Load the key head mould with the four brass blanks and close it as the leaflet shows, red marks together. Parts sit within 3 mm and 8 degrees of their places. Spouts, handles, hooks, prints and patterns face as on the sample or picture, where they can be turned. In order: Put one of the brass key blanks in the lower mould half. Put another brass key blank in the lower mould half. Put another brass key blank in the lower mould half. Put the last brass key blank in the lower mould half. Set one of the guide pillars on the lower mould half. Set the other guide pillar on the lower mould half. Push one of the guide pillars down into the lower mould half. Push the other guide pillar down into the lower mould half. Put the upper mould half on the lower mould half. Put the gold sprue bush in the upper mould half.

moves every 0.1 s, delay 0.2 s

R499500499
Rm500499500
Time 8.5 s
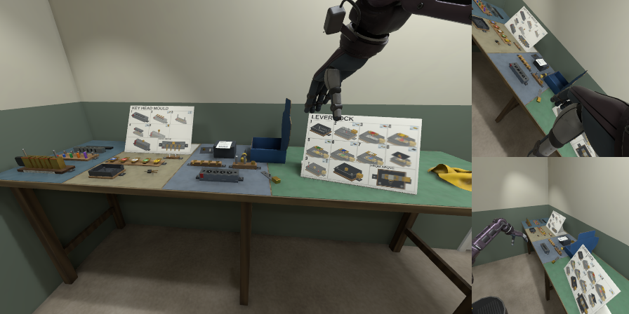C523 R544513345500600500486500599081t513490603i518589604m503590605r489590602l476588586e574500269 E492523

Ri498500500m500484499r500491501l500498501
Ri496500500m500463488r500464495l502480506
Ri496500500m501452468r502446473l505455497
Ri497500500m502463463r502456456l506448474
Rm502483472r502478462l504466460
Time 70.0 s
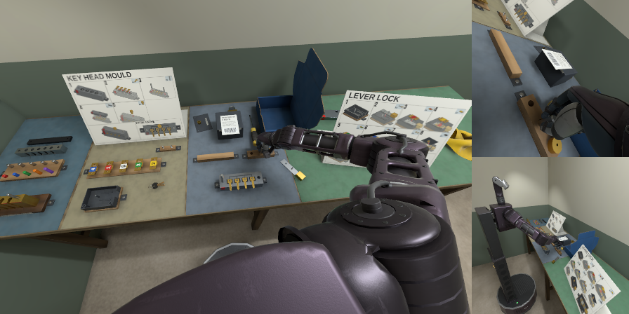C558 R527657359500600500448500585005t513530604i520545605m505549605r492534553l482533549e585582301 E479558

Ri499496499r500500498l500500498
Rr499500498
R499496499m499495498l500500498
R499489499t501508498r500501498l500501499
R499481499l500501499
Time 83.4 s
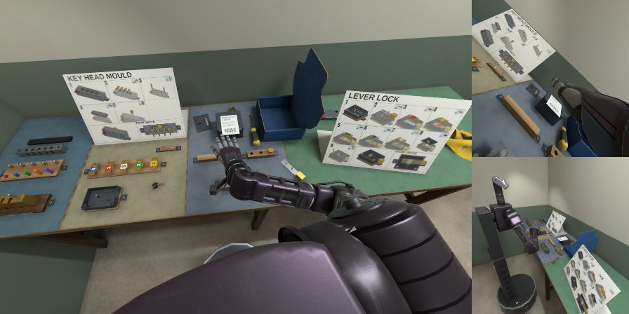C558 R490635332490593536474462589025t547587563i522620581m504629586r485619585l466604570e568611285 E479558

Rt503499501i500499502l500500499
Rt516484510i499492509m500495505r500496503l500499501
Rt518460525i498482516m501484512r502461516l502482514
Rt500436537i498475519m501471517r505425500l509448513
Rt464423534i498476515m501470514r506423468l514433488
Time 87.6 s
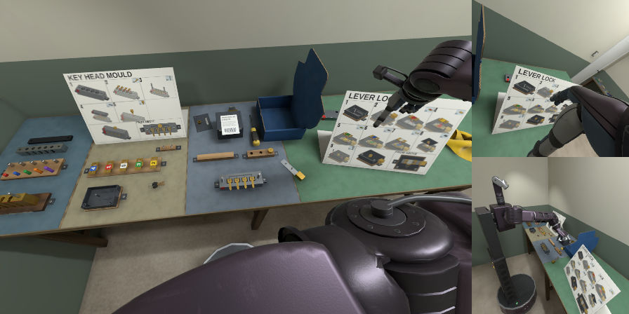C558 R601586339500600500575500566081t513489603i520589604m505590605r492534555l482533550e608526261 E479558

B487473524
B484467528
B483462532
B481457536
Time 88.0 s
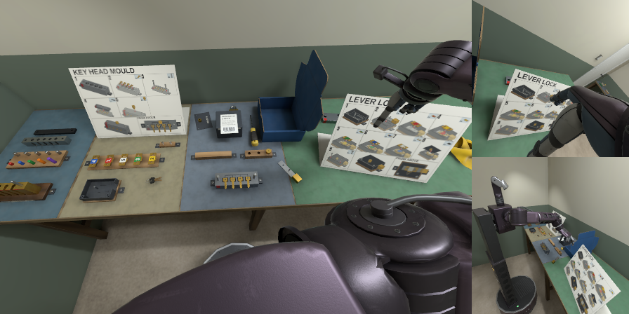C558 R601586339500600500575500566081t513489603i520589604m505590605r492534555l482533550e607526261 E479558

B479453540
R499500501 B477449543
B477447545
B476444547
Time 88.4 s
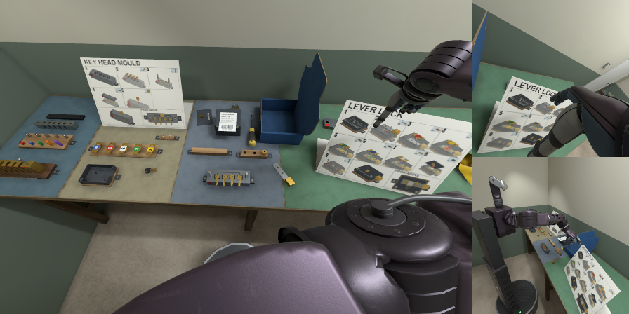C558 R601586339500600500575500566081t513489603i520589604m505590605r492534555l482533550e606526260 E479558

B474441549
B473440551
B473439552
B474438553
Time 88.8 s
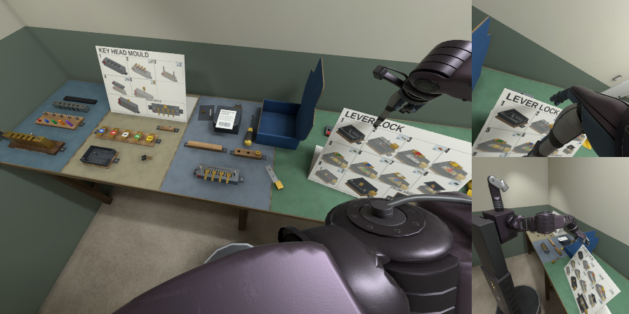C558 R600586339500600500575500566081t513489603i520589604m505590605r492534555l482533550e605526260 E479558

B474437553
B474438552
B473438552
B474441549
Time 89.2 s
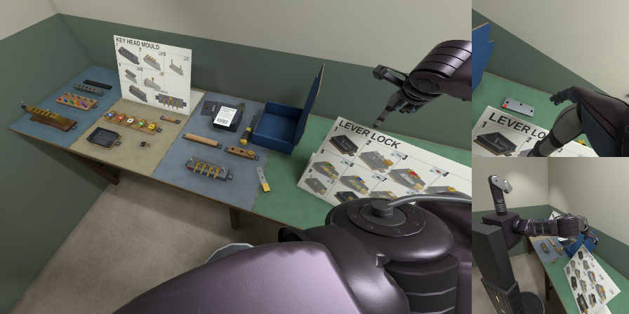C558 R600586339500600500575500566081t513489603i520589604m505590605r492534555l482533550e605526260 E479558

B475444547
B476446546
B477449544
B479452541
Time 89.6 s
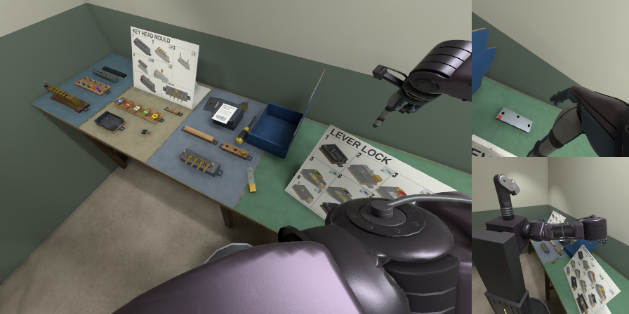C558 R600586339500600500575500566081t513489603i520589604m505590605r492534555l482533550e605526260 E479558

B481457537
B482461533
B484466528
B487471524
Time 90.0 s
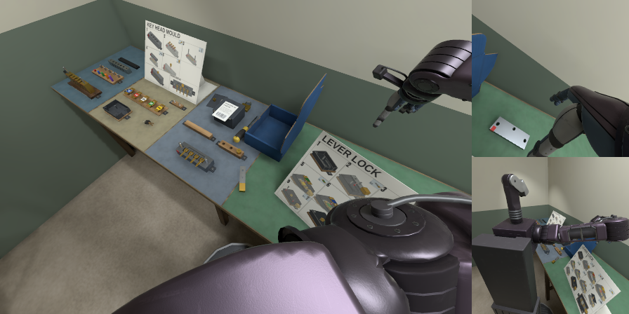C558 R600587339500600500575500566081t513489603i520589604m505590605r492534555l482533550e605526261 E479558

B489477520
B492483516
B494488510
B497494505
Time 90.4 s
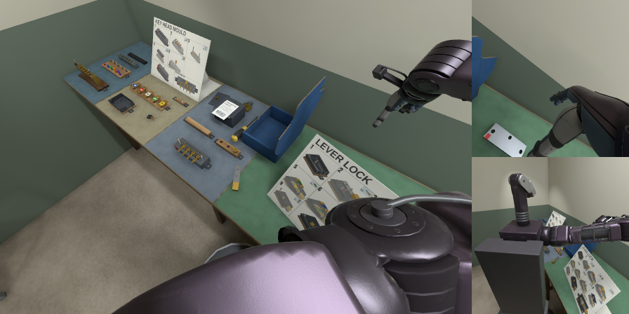C558 R600586339500600500575500566081t513489603i520589604m505590605r492534555l482533550e606526261 E479558

hold
hold
hold
hold
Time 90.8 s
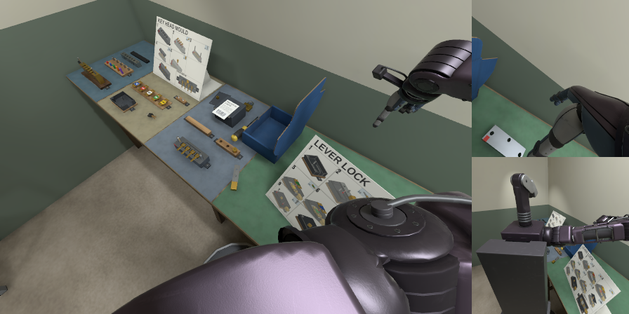C558 R600586339500600500575500566081t513489603i520589604m505590605r492534555l482533550e607526262 E479558

hold
hold
hold
R498501500t500501500i500499500m500498500
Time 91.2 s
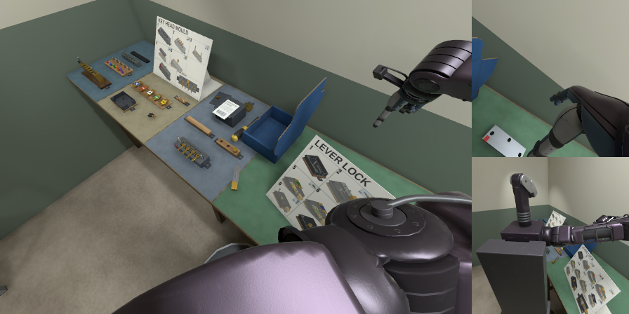C558 R600586339500600500575500566081t513489603i520589604m505590605r492534555l482533550e607526262 E479558

R500510499499500501500t500510501i500490501m500494500
R502522498498500502500t500510501i500493501
R504535497497500503500i500494501m500494501
R505543496497500503500i500497500m500494500
R505548495497500503500t500504500m500497500
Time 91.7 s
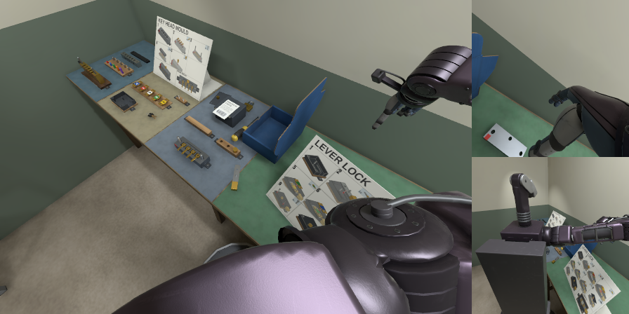C558 R601590339499600499575502566074t513497604i520582605m505585605r492534555l482533550e608526262 E479558

R505550495497500504500t500501500m500497500
R505550496497500503500t500499500
R504551497498500503500t500498500
R502550498498500502500t500499500
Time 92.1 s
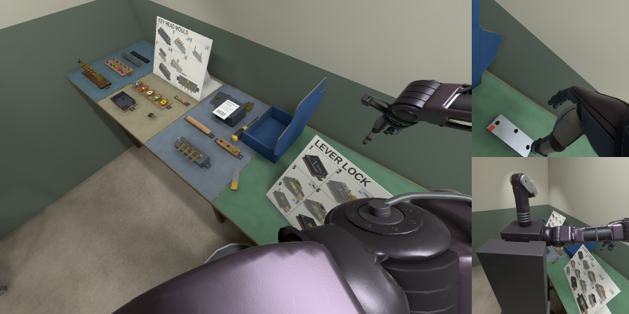C558 R603608337494600495575508566066t513501604i520578605m505580605r492534555l482533550e608530266 E479558

R500549498
R499547499
R499546499
R499543500
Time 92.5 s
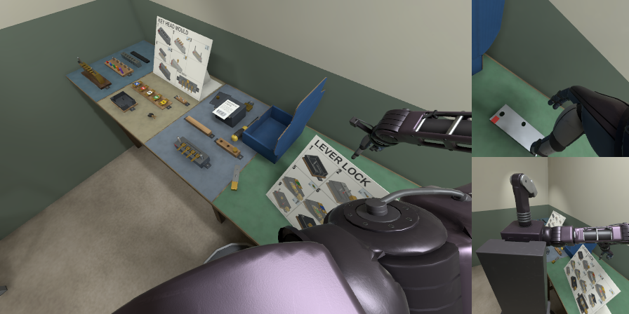C558 R604627336491599492574513566067t513500604i520578605m505579605r492534555l482533550e608538273 E479558

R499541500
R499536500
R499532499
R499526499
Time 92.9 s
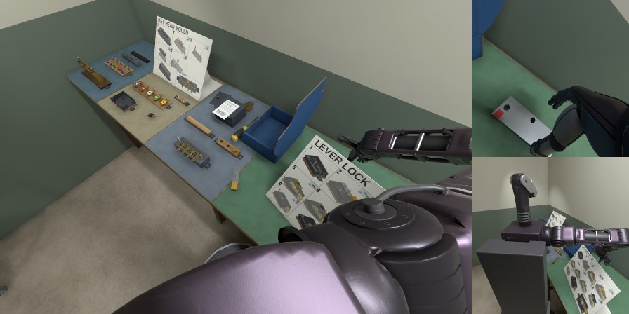C558 R604644336491599492574513566067t513500604i520578605m505579605r492534555l482533550e607548280 E479558

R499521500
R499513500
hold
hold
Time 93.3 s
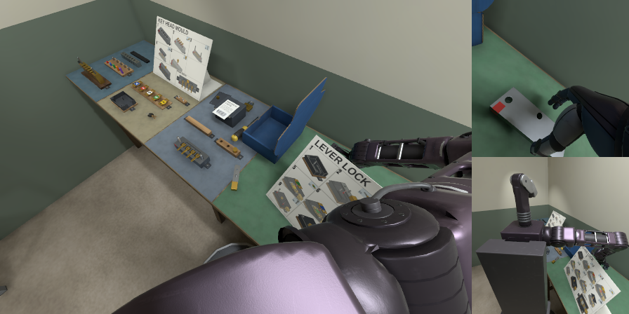C558 R604655336491599492574512566067t513500604i520578605m505579605r492534555l482533550e605555285 E479558

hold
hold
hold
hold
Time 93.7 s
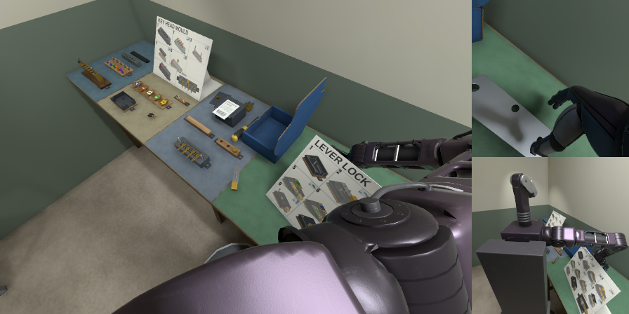C558 R604657336491599492574512566067t513500604i520578605m505579605r492534555l482533550e604556285 E479558

R499499500
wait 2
R493500510
R488502520
R483504529
R482505532501500499500
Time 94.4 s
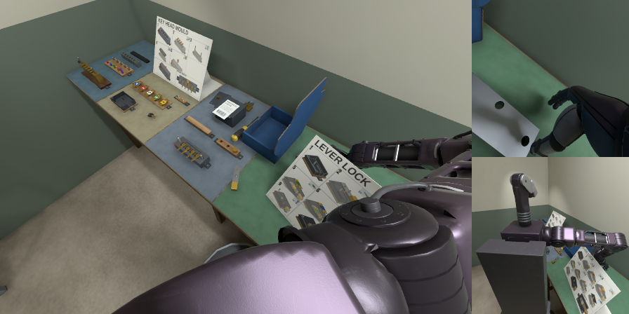C558 R604657337491599492574512566067t513500604i520578605m505579605r492534555l482533550e604556286 E479558

R481506533
R482507530
R488509520
R494511510
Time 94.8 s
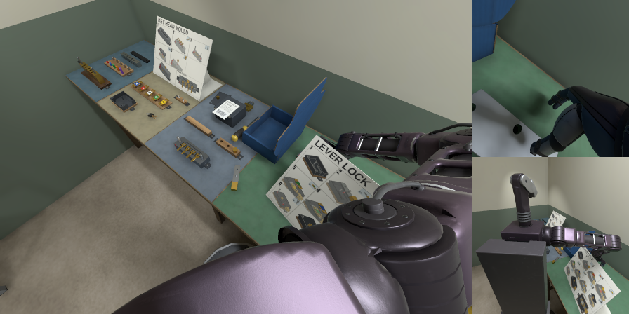C558 R598659348491599492574511566067t513500604i520578605m505579605r492534555l482533550e600564291 E479558

R498511502
R499509499
hold
R499502500
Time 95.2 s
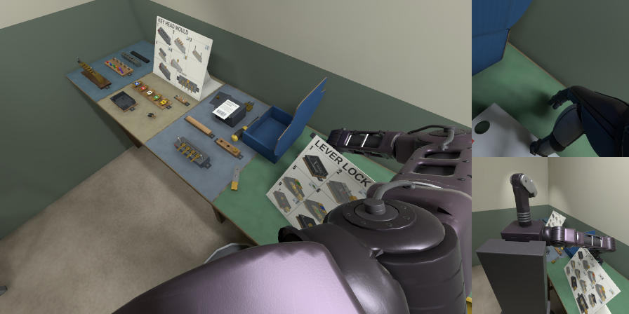C558 R595663354492599492574511566067t513500604i520578605m505579605r492534555l482533550e596569295 E479558

R504500503
R508499506
R513499508
R515499509
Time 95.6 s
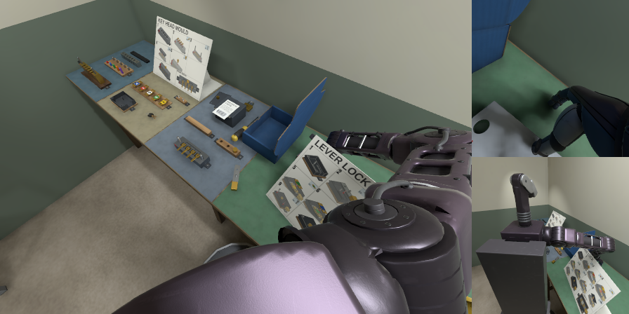C558 R595664354491599492574511566067t512500604i520578605m505579605r492534555l482533550e596570295 E479558

R517499510t500507501e496501506
R518499511t499509501
R517499511t498511501
R517499511t498512501
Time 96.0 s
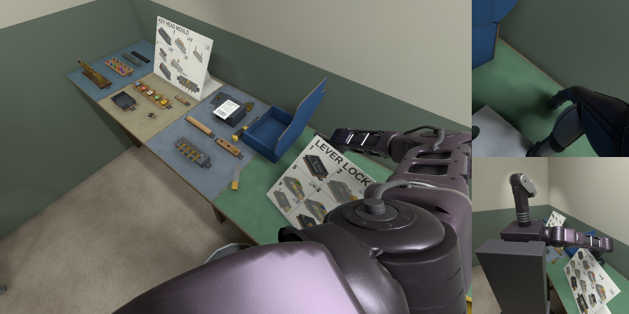C558 R600664357491599492574512566074t514493603i520578605m505579605r492534555l482533550e595571297 E479558

R517499510t498513501
R516499509t498514501
R510499506t497514501
Rt497514501
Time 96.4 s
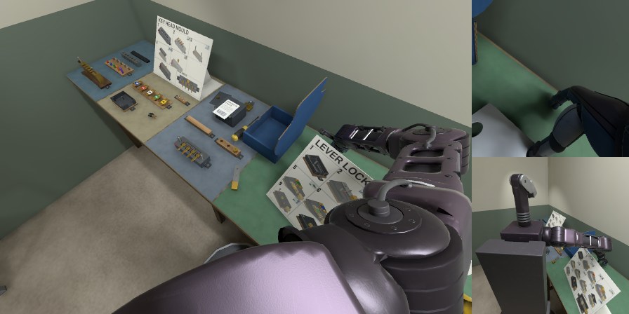C558 R606664361491599492574512566072t514495604i520578605m505579605r492534555l482533550e593572299 E479558

R502495501
R502492500t498514501
R501488499
R499486498
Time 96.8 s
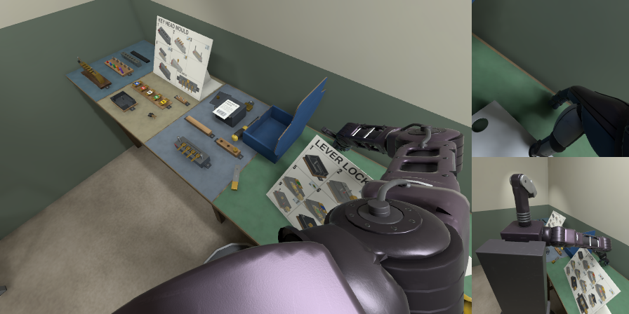C558 R608664362491599492574512566068t512499604i520578605m505579605r492534555l482533550e592572299 E479558

R493484494t501498500
R487484488t501491500
R481489483
R478495481t501493499
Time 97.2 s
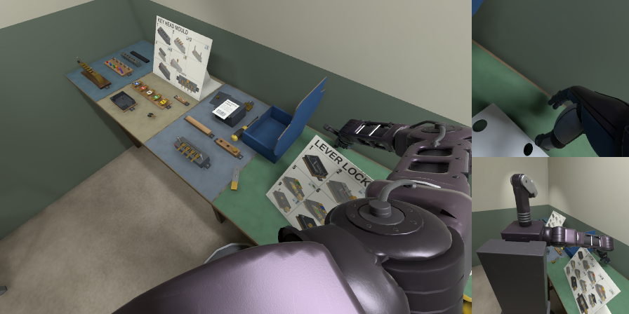C558 R607659361492599493574511566057t511510605i520578605m505579605r492534555l482533550e595569297 E479558

R480499482499500501500
R484500485
R490500490
hold
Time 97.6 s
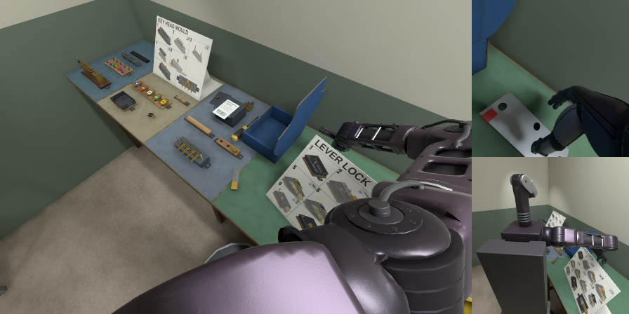C558 R600656355492599493574511566066t512501604i520578605m505579605r492534555l482533550e598564294 E479558

hold
hold
hold
R496503498500503500500t500501500i500499500m500498500
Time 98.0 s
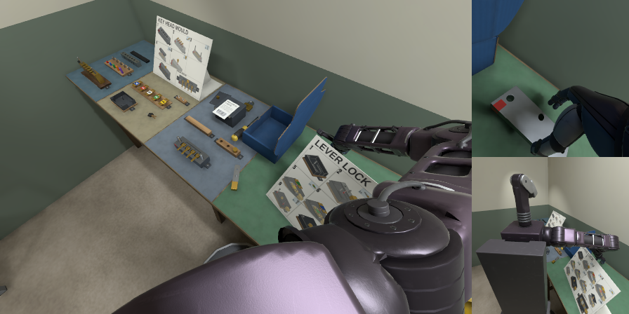C558 R598656353491599492574512566067t512500604i520578605m505579605r492534555l482533550e599564293 E479558

R493508497500505500500
R493515497500505500500
R495519498500503500500
R498518499
R499513499
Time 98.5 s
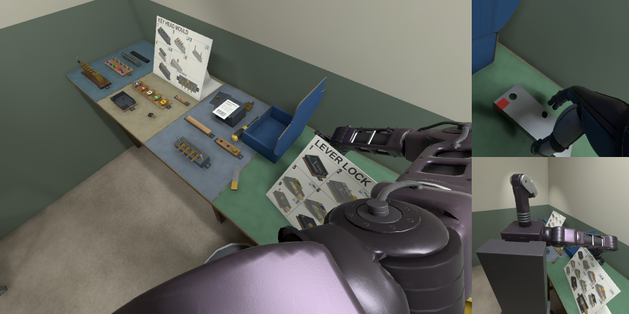C558 R596659352490599493577512562065t512501604i519578605m505577605r492534555l482533550e598566294 E479558

R500507499
hold
hold
Rt500507500i500495500m500495500
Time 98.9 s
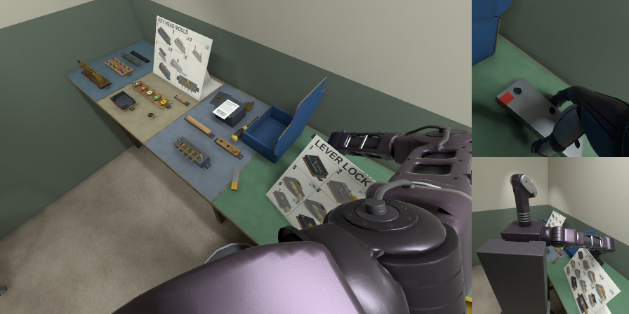C558 R596665352490599493578512561065t512501604i519578605m505577605r492534555l482533550e596569295 E479558

hold
Ri500495500m500495500
Rt500506500i500501500m500500501
Rt500505500m500501500
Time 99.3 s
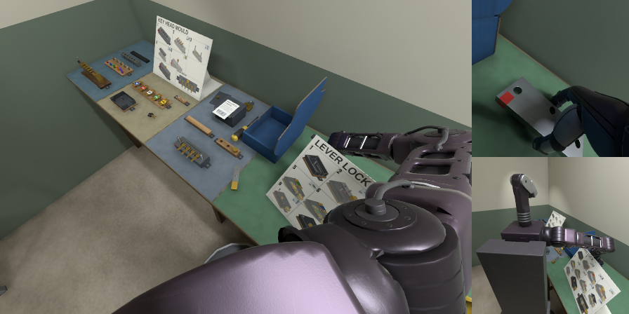C558 R596665352490599493578512561056t513506604i520575605m505574605r492534555l482533550e596570295 E479558

Rt500505500
Rt500501500m500499500
Rt501513499i500492500m500491499r500500499l500500499
Rt502527495i499485500m500484498r500500497l500500498
Rt503537489i499480498m499480496l501500498
Rl501500498
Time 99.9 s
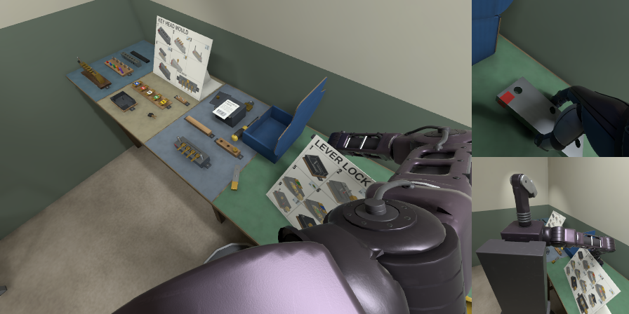C558 R596665352490599493578512561052t513511604i520575605m505575605r492534555l482533550e596570295 E479558

Rt503537488i499480498m499480496r500500498l501501498
Rr500500498
Rr500500498l500500498
hold
Rr500500498l500500498
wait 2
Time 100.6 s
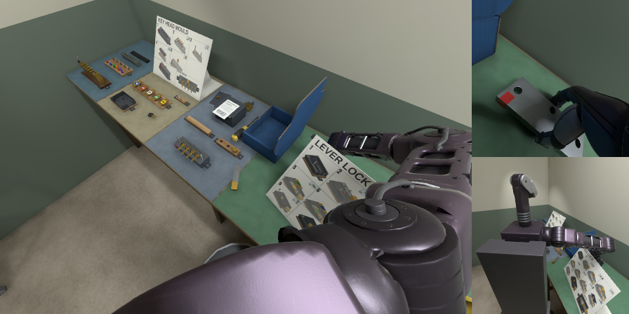C558 R596665352490599493578512561049t512512605i520573605m505573605r492534550l482533546e596570295 E479558

Rr500501498l500501498
R499500499
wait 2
R499495499r499501499l500501500
R499489499
R499480499
R499470500
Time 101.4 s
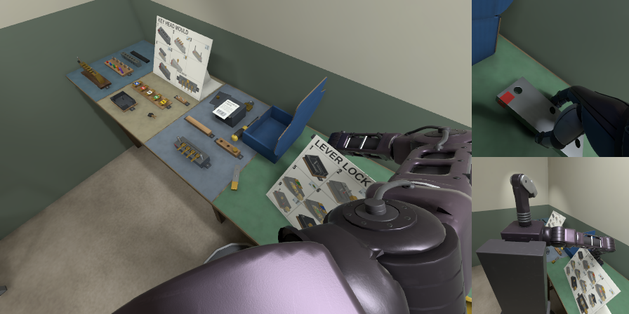C558 R596665352490599493578512561049t513513605i520574605m505574605r492535547l482534543e596569295 E479558

R499458499
R499446500
R499442500
R500443500
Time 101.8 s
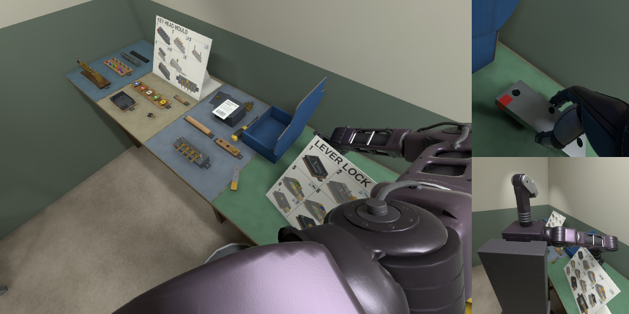C558 R595657351490599492578512561049t513512605i520573606m505573606r491536547l482535543e598564292 E479558

R499445498
R500443498
R500443497501498499500
R501443495502497498500
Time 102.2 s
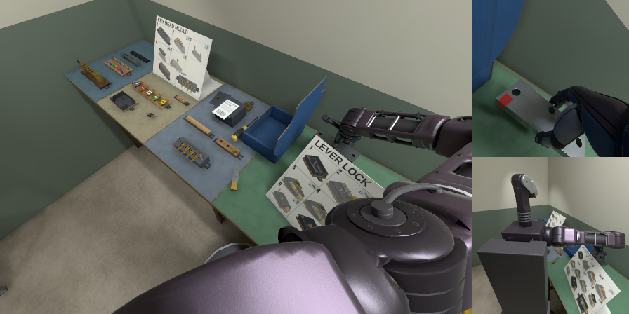C558 R596637352490599492578512561049t512512605i520573606m505573606r491536547l482535543e603554286 E479558

R503443493502494498500
R504444491503493498500e508482475
R505444489503491497500
R506444487504490497500
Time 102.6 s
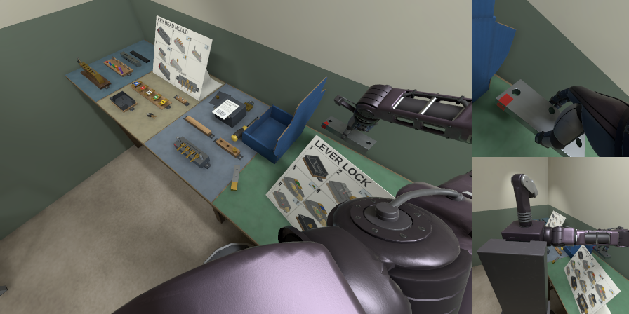C558 R597617350493600494576510564049t513512605i520573606m505573606r491536547l482535543e606545279 E479558

R507446486503490496500
R506448488504490497500
R504457490503492497500
R502468493502494498500
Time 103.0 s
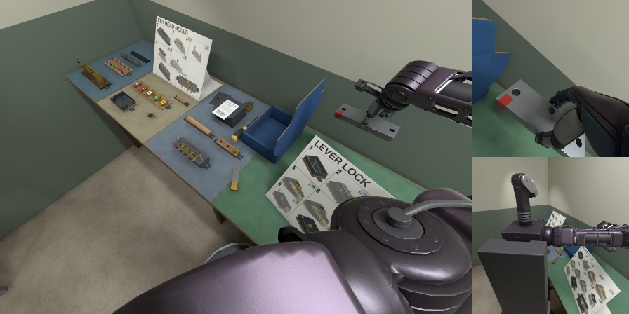C558 R599598347497600497568504574049t512512605i520573606m505573606r491536547l482535543e609539267 E479558

R501481496501497499500
hold
R499495499
hold
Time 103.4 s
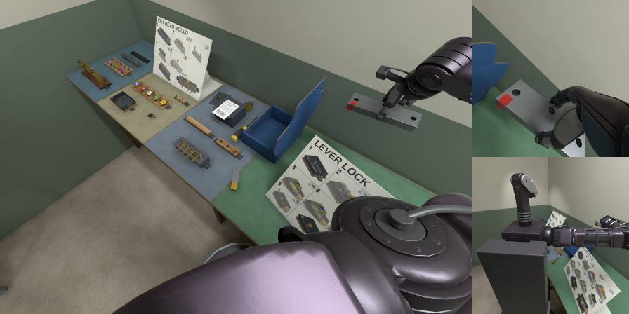C558 R601587344500600500561500579049t512512605i520573606m505573606r491536547l482535543e609535261 E479558

hold
hold
hold
B501503498
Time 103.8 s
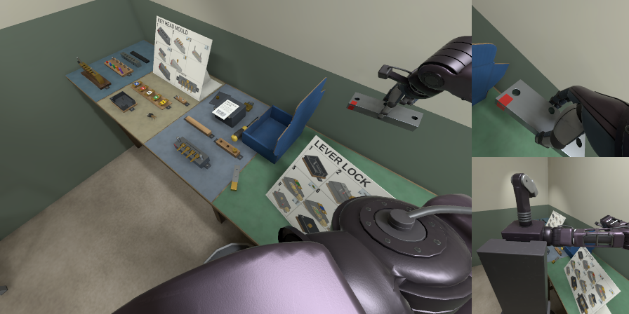C558 R602587344500600500561500579049t512512605i520573606m505573606r491536547l482535543e609535261 E479558

B504508494
B507515488
B510521483
B512527479
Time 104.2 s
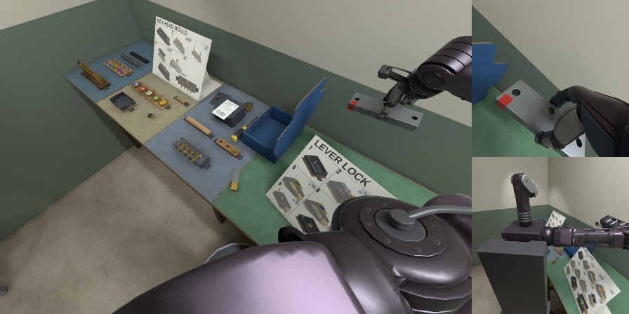C558 R601587344499600500561501579049t512512605i520573606m505573606r491536547l482535543e608535261 E479558

B515532475
R497496499 B518537471
B521543466
B523547463
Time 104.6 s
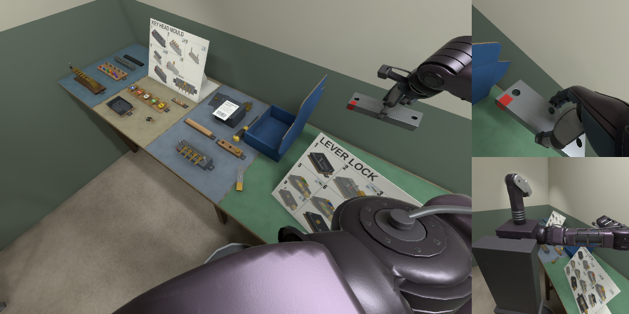C558 R601587344500600500561500579049t512512605i520573606m505573606r491536547l482535543e609535261 E479558

B525551460
B527555456
B529558454
B531561452
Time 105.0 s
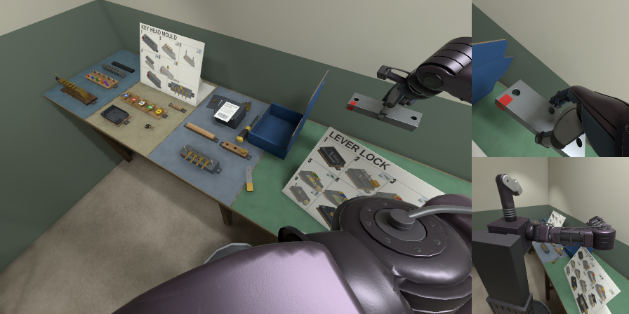C558 R601587344500600500561500579049t512512605i520573606m505573606r491536547l482535543e609535261 E479558

B532563450
B533566447
B534567446
B535568446
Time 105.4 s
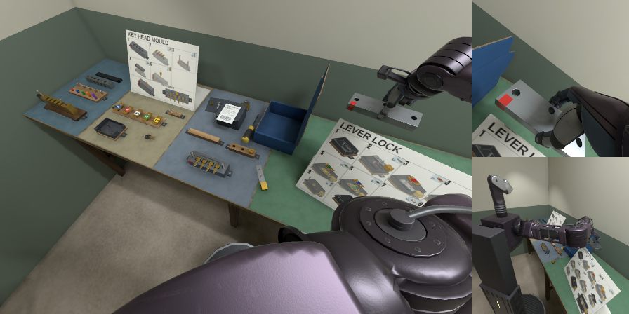C558 R601587344500600500561500579049t512512605i520573606m505573606r491536547l482535543e609535261 E479558

B535569445
B534568446
B534567446
R499495499 B534566447
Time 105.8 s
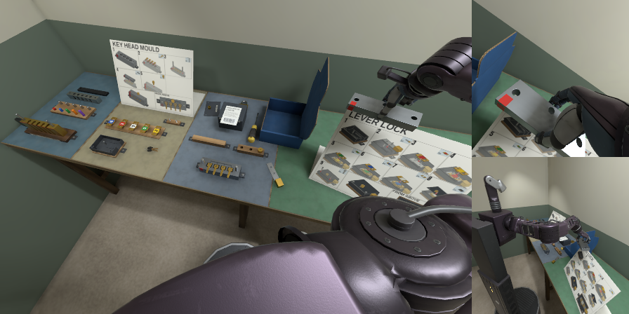C558 R601587344500600500561500579049t512512605i520573606m505573606r491536547l482535543e609535261 E479558

B533564449
B531562451
B530560453
B528556455
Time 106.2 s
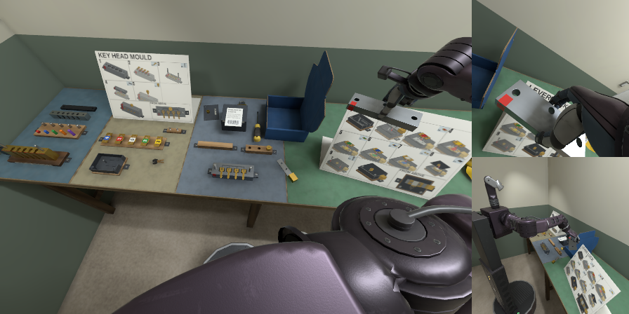C558 R602587344500600500561500579049t512512605i520573606m505573606r491536547l482535543e610535261 E479558

Rt503537487i498480497m501480495 B526552459
B524548461
B521543466
B518538469
